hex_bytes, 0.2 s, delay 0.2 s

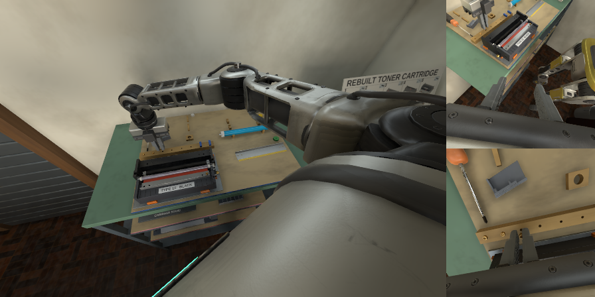R -243 442 363, 0 100 0, 98 0 22, 8. L -370 264 18, 56 70 43, 61 0 -79, 50. Base. Head -38 51. Camera 498, 0 78 63, 100 0 0

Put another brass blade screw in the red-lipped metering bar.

5ED77171D800800800FFF8008008008008008008B3800800800800800
